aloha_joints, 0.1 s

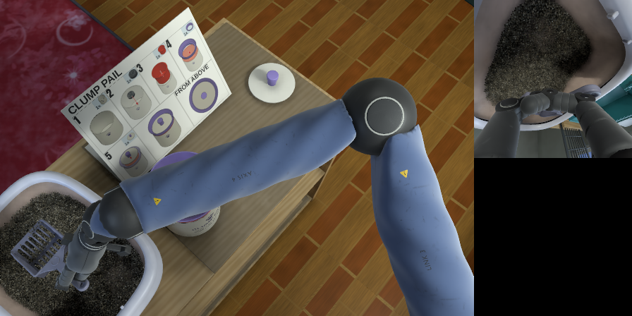R joints 118 21 -113 101 -42 14 45, 815 136 169, 20 47 -86, -71 67 20, 0, tips 0 -2 164, 15 -26 119, -15 32 179. Torso joints 531. Base. Camera 444 -28 1173, 30 -26 -92, -65 -76 0
[2.061, 0.368, -1.975, 1.766, -0.733, 0.244, 0.778, 0.00, 0.000, -0.002, 0.164, 0.015, -0.026, 0.119, -0.015, 0.032, 0.179, 0.531, 0.000, 0.000, 0.000]

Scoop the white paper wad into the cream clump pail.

[2.078, 0.337, -1.963, 1.681, -0.794, 0.454, 0.832, 0.00, 0.000, 0.003, 0.162, 0.015, -0.027, 0.119, -0.015, 0.018, 0.174, 0.530, 0.000, 0.000, 0.000]
